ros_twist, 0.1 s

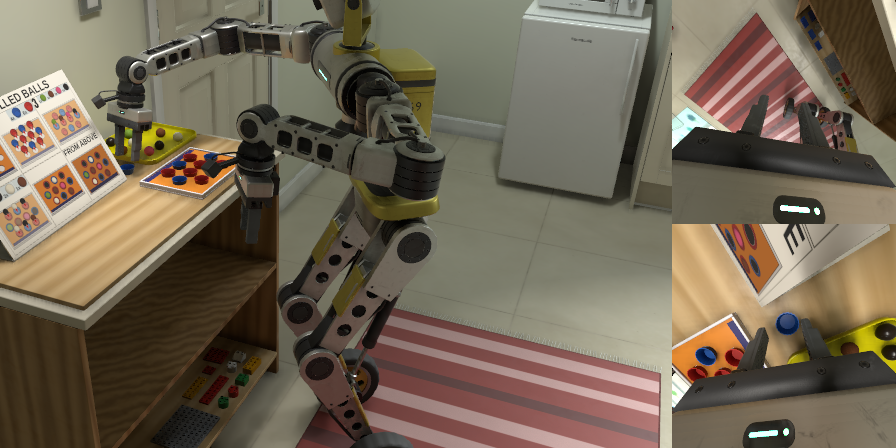R 551 -252 66, 14 14 -98, 66 -75 -1, 47. L 330 349 154, 10 1 -99, 6 -100 0, 42. Base. Camera 497 1597 851, -23 -85 -48, -97 24 4

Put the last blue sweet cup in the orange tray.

right_twist: {linear: {x: -0.003, y: 0.005, z: -0.027}, angular: {x: 0.00, y: 0.00, z: 0.00}}
right_gripper: {position: 0.047}
left_twist: {linear: {x: 0.000, y: 0.000, z: 0.000}, angular: {x: 0.00, y: 0.00, z: 0.00}}
left_gripper: {position: 0.042}
cmd_vel: {linear: {x: 0.000, y: 0.000}, angular: {z: 0.00}}
